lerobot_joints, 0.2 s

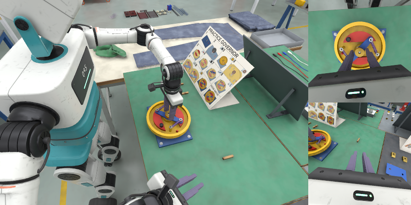R joints -4 58 11 124 -110 59 -6, 499 -301 157, 69 40 -60, 50 -86 0, 21. L joints 84 18 -87 92 -96 91 -88, 452 33 83, 0 0 -100, -31 95 0, 47. Torso joints 394. Base. Camera 359 -446 735, 3 65 -76, 100 -5 0
{"right_j1.pos": -3.9, "right_j2.pos": 58.0, "right_j3.pos": 11.4, "right_j4.pos": 124.2, "right_j5.pos": -109.6, "right_j6.pos": 59.5, "right_j7.pos": -5.7, "right_grip.pos": 17, "left_j1.pos": 83.7, "left_j2.pos": 17.7, "left_j3.pos": -86.9, "left_j4.pos": 91.8, "left_j5.pos": -95.9, "left_j6.pos": 91.2, "left_j7.pos": -88.0, "left_grip.pos": 37, "t1.pos": 393.8, "forward.pos": 0.0, "left.pos": 0.0, "turn_left.pos": 0.0}

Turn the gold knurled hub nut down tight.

{"right_j1.pos": -3.9, "right_j2.pos": 58.0, "right_j3.pos": 11.4, "right_j4.pos": 124.2, "right_j5.pos": -109.6, "right_j6.pos": 59.5, "right_j7.pos": -5.7, "right_grip.pos": 17, "left_j1.pos": 84.4, "left_j2.pos": 17.9, "left_j3.pos": -86.1, "left_j4.pos": 91.9, "left_j5.pos": -94.9, "left_j6.pos": 91.9, "left_j7.pos": -87.9, "left_grip.pos": 47, "t1.pos": 393.8, "forward.pos": 0.1, "left.pos": 0.0, "turn_left.pos": 0.0}
